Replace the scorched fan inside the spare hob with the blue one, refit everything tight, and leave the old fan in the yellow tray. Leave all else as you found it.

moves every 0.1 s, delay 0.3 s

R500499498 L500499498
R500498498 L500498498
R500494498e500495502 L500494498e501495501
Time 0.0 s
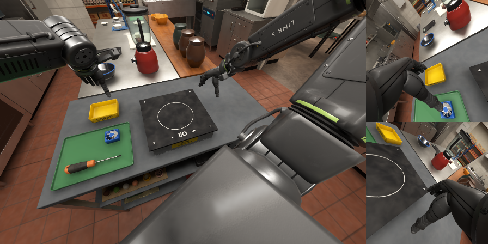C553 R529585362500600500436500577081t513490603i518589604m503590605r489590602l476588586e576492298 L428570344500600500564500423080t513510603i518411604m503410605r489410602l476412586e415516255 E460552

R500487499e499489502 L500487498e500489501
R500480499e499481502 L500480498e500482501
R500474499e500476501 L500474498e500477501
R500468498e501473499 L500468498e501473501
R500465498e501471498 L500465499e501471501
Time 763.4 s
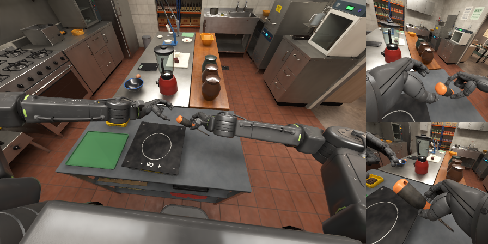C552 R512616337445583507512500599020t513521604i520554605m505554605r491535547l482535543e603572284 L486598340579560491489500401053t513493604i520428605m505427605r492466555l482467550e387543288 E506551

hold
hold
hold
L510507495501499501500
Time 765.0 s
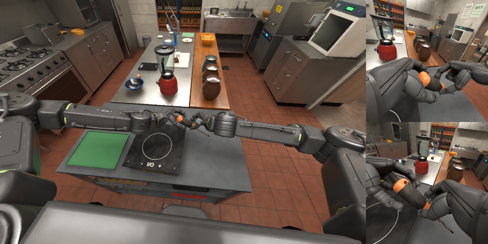C552 R512616337445584507512500599020t513521605i520554605m505553605r491536547l482535543e603572284 L501610338578562492490501401053t513493604i520428605m505427605r492466555l482467550e398555299 E506552

hold
hold
Rt501519494 L500499499t500495500i500505500m500505500
hold
Lt500495500m500505500
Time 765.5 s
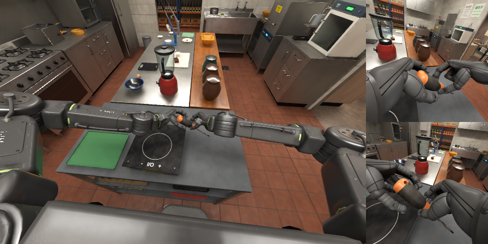C552 R512616337445583507512500599020t513521605i520554605m505553605r491536547l482535543e603572284 L502610337578562493490501401053t513493604i520428605m505427605r492466555l482467550e399556300 E506552

Lt500496500i500505500m500505500
Lt500496500i500505500m500505500
Lt500496500i500505500m500505500
Lt500496500i500505500m500505500
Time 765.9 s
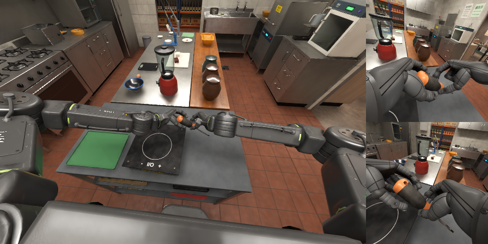C552 R512616337445583507512500599020t513521605i520554605m505554605r491536547l482535543e603572284 L502610337578562493490501401044t513489604i520432605m505432606r492466555l482467550e399556300 E506551

Lt500496500i500506500m500506500
Lt500496500i500506500m500506500
Lt500496500i500506500m500506500
Lt500499500i500501500m500501500
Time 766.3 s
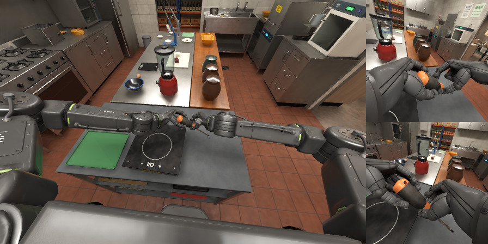C552 R512616337445583507512500599020t513521605i520554605m505554605r491536547l482535543e603572284 L502610337578562493490501401033t513484604i520439606m505439606r492466555l482467550e399556300 E506552

Lt500492498i499504499m500504498l500500499
Lt501484496i499507498m500507497r500500498l500500498
Lt501480495i499510497m500510496
Lr500500497l501500498
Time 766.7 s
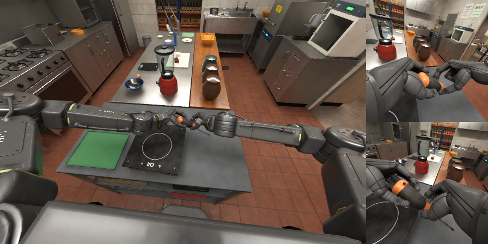C552 R512616337445583507512500599020t512521605i520553605m505554605r491536547l482535543e603572284 L502610338578562493490501400029t513483605i520442606m505442606r492466555l482467550e399556300 E506552

Lt501481495i498511497m500511496l501500498
Lr500500498
Lr500500498l500500498
hold
Lr500500498l500500498
hold
Lr500500498l500499498
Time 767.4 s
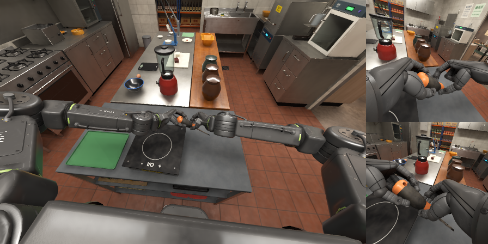C552 R512616337445583507512500599020t512521605i520553605m505554605r491536547l482535543e603572284 L502610337578562493490501401026t513481604i520443605m505442605r492466551l482467546e399556300 E506552

hold
L499500498
hold
Lr500499499l500499499
hold
L500499499
hold
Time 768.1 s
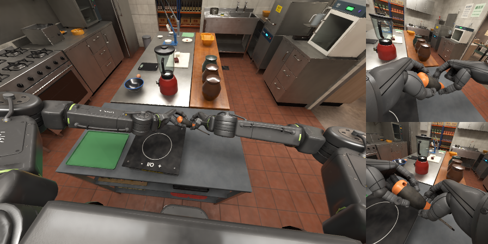C552 R512616337445583507512500599020t512521605i520553605m505554605r491536547l482535543e603572284 L502610337578562493490501401026t513481604i520443605m505442605r492467548l482466543e398556299 E506551

Lt502480494r499499500
Rt503515496i499493498m500494498
Rt501505499i500498499m500498499
Rt500499500i500501500m500501500
Rt500499500i500501500
Rt500499500i500502500m500502500
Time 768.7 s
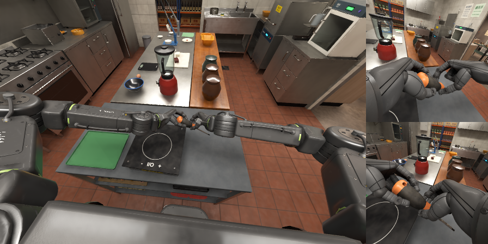C552 R512616337445583507512500599020t512521605i520553605m505554605r491536547l482535543e603572284 L502610337578562493490501401026t513481604i520443605m505442605r492465547l482465543e398556299 E506552

Rt500498500i500502500m500503500
Rt500495500i500507500m500506500r500499501l500500501
Rt500491500i500512500m500511500r500499504l501498502
Rt500494500m500510500r500499503l500498504
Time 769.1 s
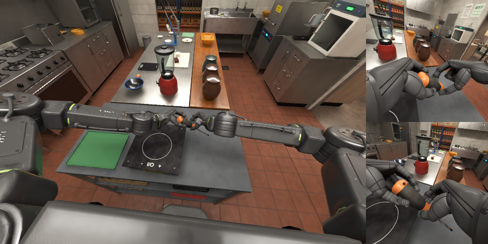C552 R512616337445584507512500599025t512518605i520555605m505556605r491536547l482535543e603572284 L502610337578562493490501401026t513481604i520443605m505442605r491465547l482465543e398556299 E506552

Rr500499506l500499503
Rl500500502
Rt501500500l501500501
Rr500500502l500500501
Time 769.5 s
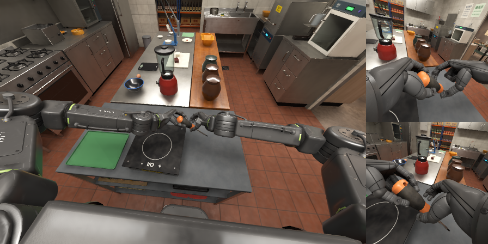C552 R512616337445583507512500599043t512511605i520567606m505566605r492535550l482533546e603572284 L502610337578562493490501401026t513481604i520443605m505442605r491465547l482465543e398556299 E506552

Rm501500500l500500501
Rl500500501
Rl500500501
Rl500500501
Rl500500501
Rl501500501
R502498499l501500501
R509490498
R517480496l500500501
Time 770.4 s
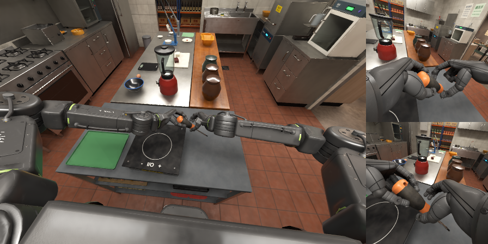C552 R512616337445583507512500599044t513511605i520568605m506568605r492534555l482533549e603572284 L502610337578562493490501401026t513481604i520443605m505442605r491465547l482465543e398556299 E506552

R523472495
R526470495
R519477496
hold
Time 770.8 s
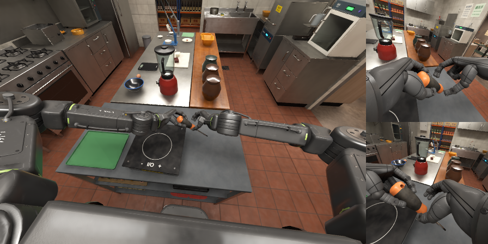C552 R515613337445583507512500599044t513511605i520568605m506568605r492534555l482533550e605571282 L502610337578562493490501401026t513481604i520443605m505442605r491465547l482465543e399556299 E506551

R504494499
hold
hold
hold
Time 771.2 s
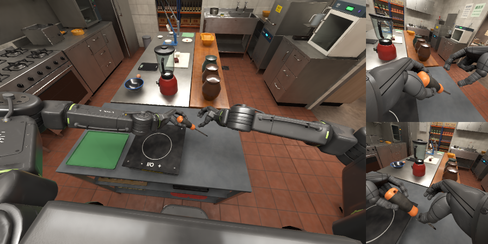C552 R520606336445583507512500599044t513511605i520568605m506568605r492534555l482533550e610566279 L502610338578562493490501401026t513481604i520443605m505442605r491465547l482465543e398556300 E506552

R510500493 L501497503500496511500
R519500488 L501495509499493523500e526463520
R527500485e520493476 L501494513499491532500e542446527
R530501484e520493473 L501494513498490537500
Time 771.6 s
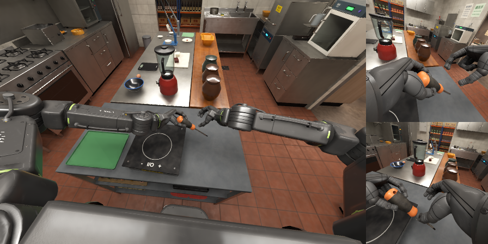C552 R521606336445583507512500599044t513511605i520568605m506568605r492534555l482533550e611565278 L502610338578562493490501400026t513481604i520443605m505442605r491465547l482465543e399556299 E506551

R528504484500499500500e519492473 L501494514498490538500
R524509484 L500494515498490539500e563451519
R519514485500497499500 L500494515498490539500e564466516
R514519487500496499500 L500496515498489537500
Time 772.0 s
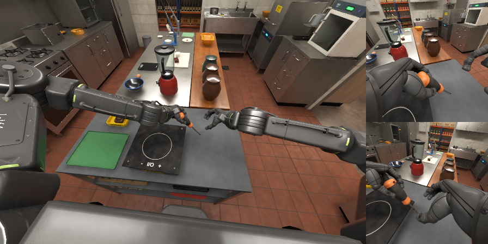C552 R529606332445583507512499599044t513511605i520568605m506568605r492534555l482533550e616564271 L502610342555584498500498400026t513481604i520443605m505442605r491465547l482465543e409542306 E506552

R510524488500494499500 L500497514497484531500e564482510
R507528488500494499500 L500498515497479524500e560488507
R506530488500494499500 L499498515498472515500e550495505
R505532488500494499500 L498499514499467508500e541503504
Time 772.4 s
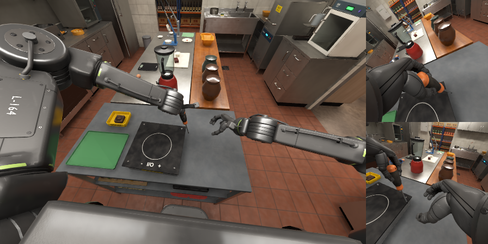C552 R535611328446584505509499600044t513511605i520568605m506568605r492534555l482533550e620563264 L500609348517599500513498401026t513481604i520443605m505442605r491465547l482465543e428529312 E506552

R504532488500494499500 L497500514500463503500e538506503
R503532488500494499500 L497501514500462501500e539505501
R504532488500494499500 L497502515500462500500e540503499
R504531488500494499500 L497501515500462500500e541503497
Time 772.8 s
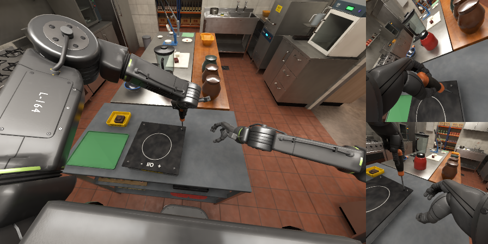C552 R537621324446584502502499600044t513511605i520568605m506568605r492534555l482533550e621566260 L500609353500600500543500410026t513481604i520443605m505442605r491465547l482465543e444527314 E506551

R505532488499494499500 L497501515501462500500e541506496
R504530488499494499500 L497501514501464500500e542506494
R502521492500496499500 L498500509501474500500e532506495
R500512494 L498499505e519504497
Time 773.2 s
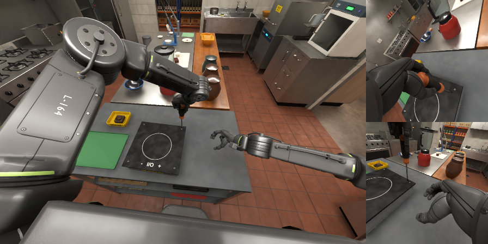C552 R539631320447585498495499600044t513511605i520568605m506568605r492534555l482533550e622569258 L499610358500600499576500435026t513481604i520443605m505442605r491465547l482465543e456528314 E506551

R499504497
hold
hold
Li499510498m499510497r500499499
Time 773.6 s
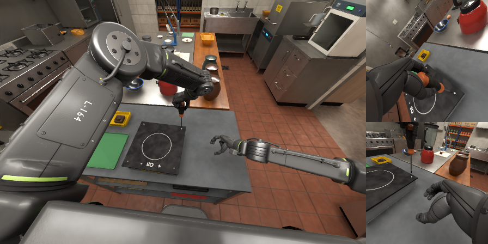C552 R539638318448585495491500600044t513511605i520568605m506568605r492534555l482533550e621571257 L498610361500600500591500459026t513481604i520443605m505442605r491465547l482465543e466529312 E506552

hold
hold
hold
R498499499
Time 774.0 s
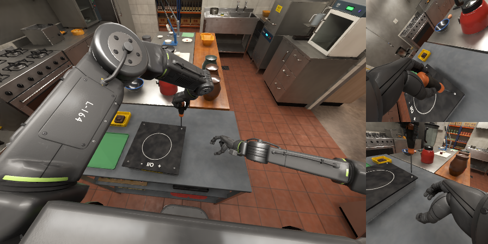C552 R540638318448585495490500600044t513511605i520568605m506568605r492534555l482533550e621572257 L499610361500600500591500459026t513481604i520443606m505442606r491464547l482465543e467529312 E506552

R497499499 L497499498
R496499499
hold
hold
Lt501481495i499510497
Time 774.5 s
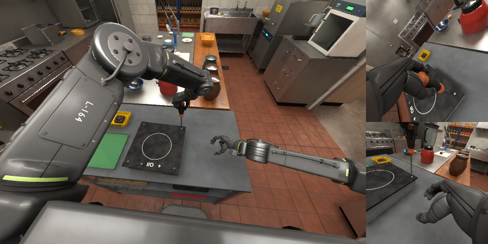C552 R539638318448585495491500600044t513511605i520568605m506568605r492534555l482533550e621572257 L498610361500600500591500459025t513481604i520443606m505442606r491464547l482465543e467529312 E506552

hold
hold
L499503500500499500500
L499508500
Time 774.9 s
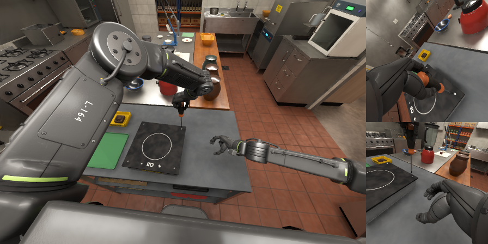C552 R539638318448585495491500600044t513511605i520568605m506568605r492534555l482533550e621572257 L498610361500600500591500459025t513481604i520443606m505442606r491464547l482465543e467529312 E506551

L500512500
L500513501
L499509500
hold
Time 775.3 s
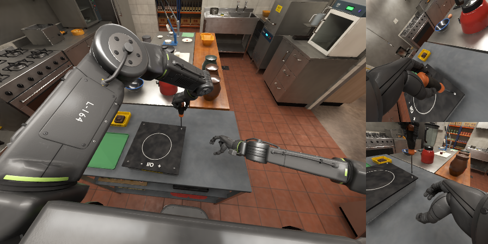C552 R539638318448585495491500600044t513511605i520568605m506568605r492534555l482533550e621572258 L498611361500600500592500460026t513481604i521443606m505442606r491464547l482465543e467530312 E506552

hold
hold
hold
L498501498e497507503
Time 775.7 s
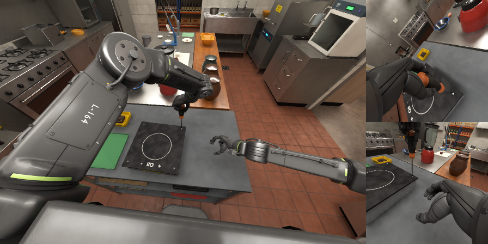C552 R539638318448585495491500600044t513511605i520568605m506568605r492534555l482533550e621572257 L499615362500600500592500460026t513481604i521443606m505442606r491464547l482465543e468532312 E506551

L498503498500500499500
L498504498
L499504498
hold
L499501498
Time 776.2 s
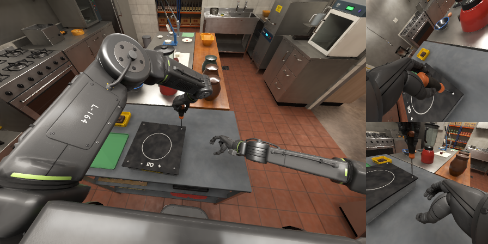C552 R539638318448585495491500600044t513511605i520568605m506568605r492534555l482533550e621572258 L498615362500600500592500460026t513481604i521443606m505442606r491464547l482465543e467533313 E506552

hold
hold
hold
hold
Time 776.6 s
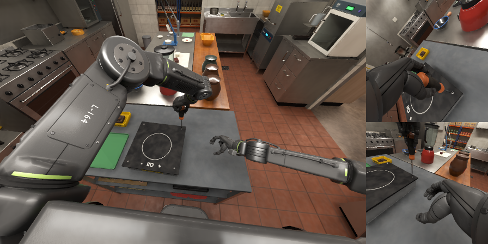C552 R539638318448585495491500600044t513511605i520568605m506568605r492534555l482533550e621572257 L498617362500600500592500460025t513481604i521443606m505443606r491464547l482465543e467534313 E506551

L498500499500504500500e495502501
L498500498500510500500e490502503
L498500498500521500500e481499504
L498500498501532500500e473496504
L498500499500544499500
L499501498500553499500e454496504
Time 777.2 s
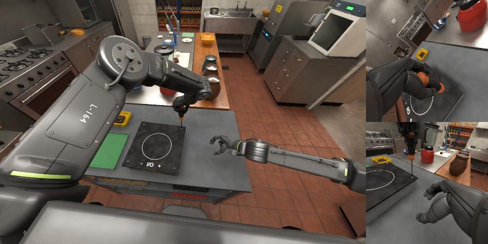C552 R539638318448585495491500600044t513511605i520568605m506568605r492534555l482533550e621572258 L498617361500600500590500456025t513481604i521443605m505443606r491464547l482465543e465534314 E506552

L499500498500559499500e444504504
L499500498500561499500e437514503
L498500499500562499500
L498501499501563499500e442517496
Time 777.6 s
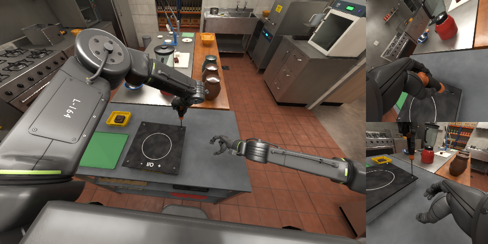C552 R539638318448585495491500600044t513511605i520568605m506568605r492534555l482533550e621572258 L498617362500600500564499423025t513481604i521443605m505443606r491464547l482465543e455532315 E506552

L498501499501563499500
L498500498501562499500e456513492
L498500498500559500500e468510493
L498500499500555499500
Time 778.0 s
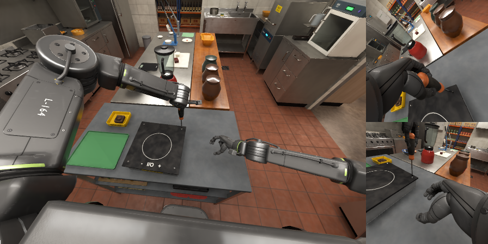C552 R539638318448585495491500600044t513511605i520568605m506568605r492534555l482533550e621572258 L498617362500600498502498400025t513481604i521443605m505443606r491464547l482465543e436535315 E506551

L498500501501551499500e484514497
L499500502501549498500e483532498
L499500502501548498500
L498500502500552498500
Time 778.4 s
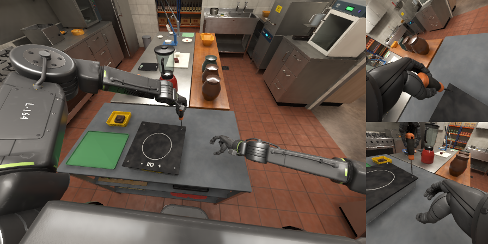C552 R539638318448585495491500600044t513511605i520568605m506568605r492534555l482533550e621572258 L498617361498600498440497420025t513481604i521444605m505443605r491464547l482465543e425538313 E506552

L498500500499556498500
L499500499499561498500
L500500498499562498500
L501500497499558498500
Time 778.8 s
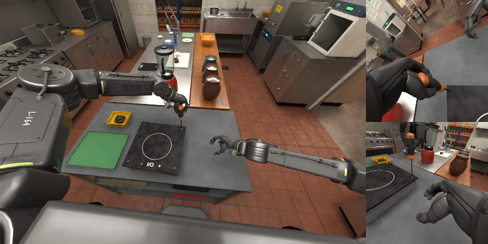C552 R539638318448585495491500600044t513511605i520568605m506568605r492534555l482533550e621572258 L498617362498600500407498463025t513481604i521444605m505443605r491464547l482465543e420549313 E506551

L501500497499551498500e553509510
L501500497499535499500
L500500497499520499500
hold
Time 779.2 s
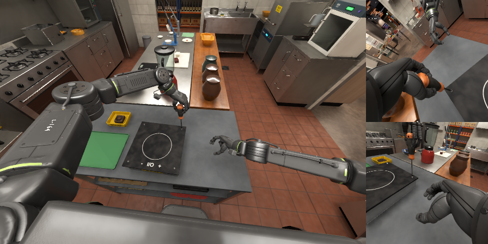C552 R539638318448585495491500600044t513511605i520568605m506568605r492534555l482533550e621572258 L498617362498600501404498527025t513482604i521444605m505443605r491464547l482465543e430560315 E506552

L499500498
hold
hold
L499499499500498500500
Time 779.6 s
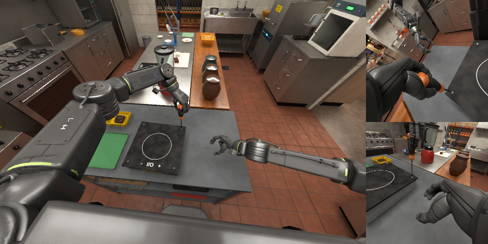C552 R539638318448585495491500600044t513511605i520568605m506568605r492534555l482533550e621572257 L498617362500600500416500555025t513481604i521444605m505443605r491464547l482465543e439560317 E506552

L499498499500496500500
L499495499500495500500
L499493498500493500500
L499493498500485500500
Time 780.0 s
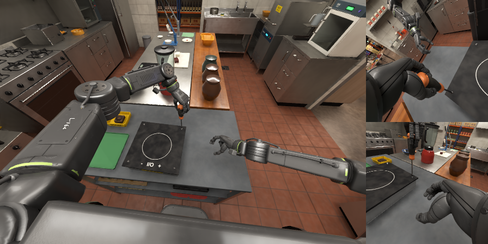C552 R539638318448585495491500600044t513511605i520568605m506568605r492534555l482533550e621572257 L498617362500600500417500555025t513481604i521444605m505443605r491464547l482465543e440560317 E506552

L499495498500474500500e473493496
L499497498500458500500e462487493
L499498498500444500500
L499498498500437500500
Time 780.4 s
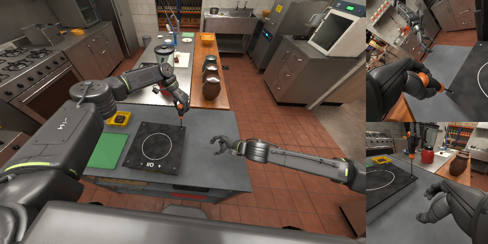C552 R539638318448585495491500600044t513511605i520568605m506568605r492534555l482533550e621572257 L498616362499600500412500548026t513481604i521444605m505443606r491464547l482465543e436559316 E506551

L500499497501436499500e477457492
L501498497501440498500
L501498496501446497500e508447497
L501498496500450497500e509469499
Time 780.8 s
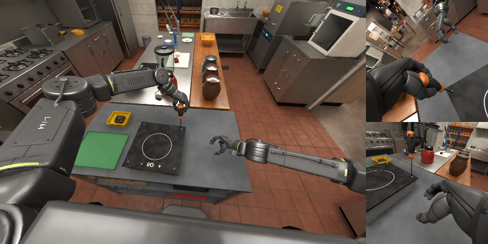C552 R539638318448585495490500600044t513511605i520568605m506568605r492534555l482533550e621572257 L498616362497600500400497496025t513481604i521444605m505443606r491464547l482465543e424554314 E506551

L500498496500448498500e507491501
L500498499500440498500e512505505
L500497501502432498500
L500496502503428499500e536507511
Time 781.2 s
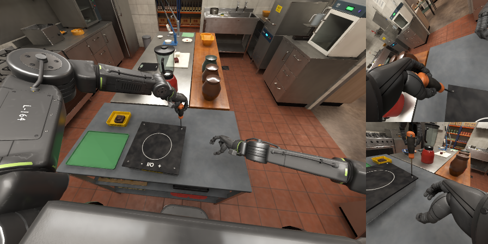C552 R539638318448585495491500600044t513511605i520568605m506568605r492534555l482533550e621572258 L498616362498600499421498438026t513481604i521444605m505443606r491464547l482465543e423538313 E506552

L501497501503426500500e549501511
L501498500502425500500e562493509
L501498499502425501500e573485504
L500498498501425502500e580483498
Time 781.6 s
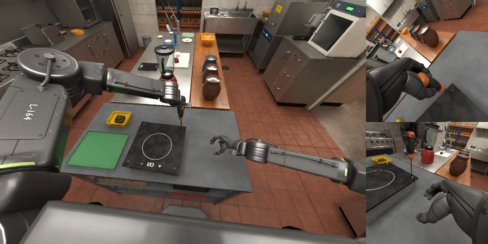C552 R539638318448585495491500600044t513511605i520568605m506568605r492534555l482533550e621572258 L498616361500600497478497402025t513481604i521444605m505443606r491464547l482465543e429540314 E506551

L499497498501432502500e575487494
L500497498501443501500e566490490
L500496498501459500500e549496492
L500497498500476500500e532499494
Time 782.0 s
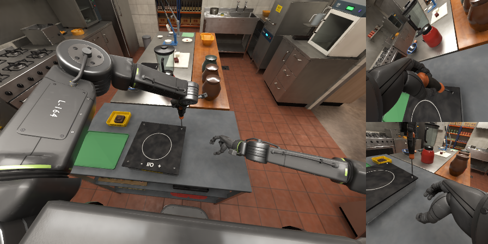C552 R539638318448585495491500600044t513511605i520568605m506568605r492534555l482533550e621572257 L498616362501600499556498418026t513481604i521444605m505443606r491464547l482465543e448536316 E506551

hold
L499498498500496500500
hold
hold
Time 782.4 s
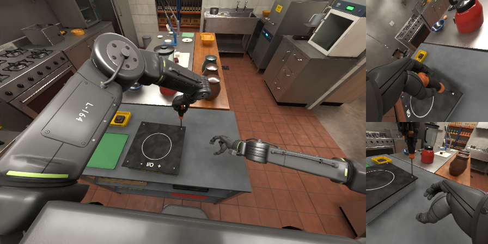C552 R539638318448585495491500600044t513511605i520568605m506568605r492534555l482533550e621572258 L498615362501600500590500457026t513481604i521444605m505443606r491464547l482465543e465533313 E506551

hold
L500500497
L501500496
L501501496
L500501497
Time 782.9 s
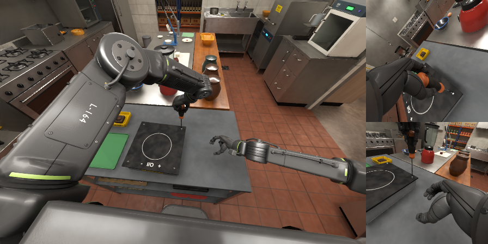C552 R539638318448585495491500600044t513511605i520568605m506568605r492534555l482533550e621572257 L498615362501600500592500460026t513481604i521444605m505443606r491464547l482465543e467533313 E506552

L499503498
L499504499500501500500
L498504499500504500500e497507503
L498503499500510500500e489506504
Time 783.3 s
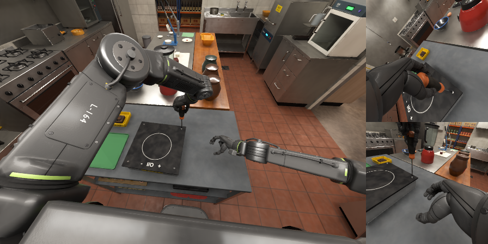C552 R539638318448585495491500600044t513511605i520568605m506568605r492534555l482533550e621572258 L499616361500600500592500460026t513481604i521444605m505443606r491464547l482465543e467533313 E506551

L498502499500521500500
L498502500500532500500e474497504
L498501500500544500500
L498501500500553500500e454498505
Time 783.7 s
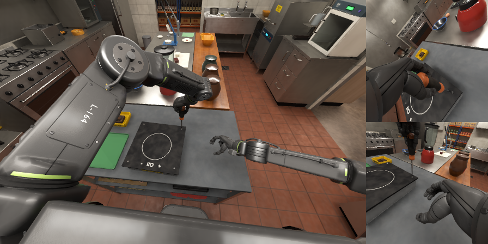C552 R539638318448585495491500600044t513511605i520568605m506568605r492534555l482533550e621572258 L499617361500600500590500456025t513481604i521444605m505443606r491464547l482465543e466534314 E506551

L498501500500559500500e443505505
L498501499500562499500i498510497m501509497e435512503
L498501499500563499500e436517500
L499501498500563499500e439518496
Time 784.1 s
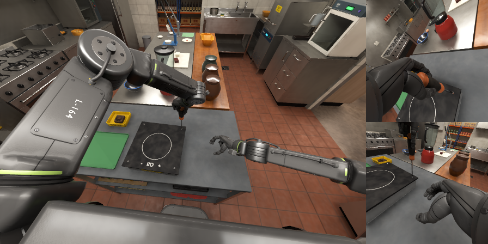C552 R539638318448585495491500600044t513511605i520568605m506568605r492534555l482533550e621572258 L498617362500600500564500423025t513481604i521444605m505443606r491464547l482465543e456532315 E506552

L499500498501563499500
L499501498501562499500e456512492
L498501499500560499500e465514493
L498501499500558499500e475515495
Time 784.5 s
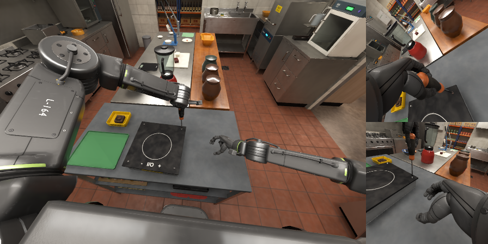C552 R539638318448585495491500600044t513511605i520568605m506568605r492534555l482533550e621572258 L499617362500600499501499400026t513481604i520444605m506443605r491464547l482465543e437535316 E506551

L498500501501555499500
L499500502502552498500e484534498
L500500502501551498500
L499501500500554498500
